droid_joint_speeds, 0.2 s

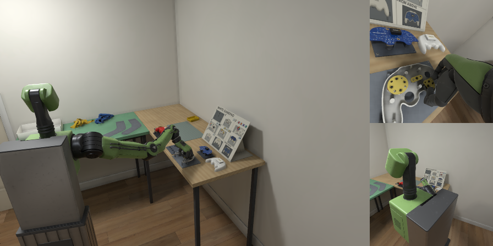R joints 39 48 47 -99 95, 423 -671 26, 4 1 -100, -64 -77 -3, 13, tips 17 26 106, 18 64 107, 7 44 70, -10 41 62. Torso joints 657. Base. Camera -1021 -428 892, 91 -15 -38, -18 -98 -4

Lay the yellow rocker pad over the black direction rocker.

[0.00, 0.00, 0.01, -0.01, 0.00, 0.83, 0.000, -0.016, 0.002, 0.002, 0.017, -0.002, 0.000, 0.000, 0.000, 0.000, 0.000, 0.000, 0.000, 0.000, 0.000, 0.00]
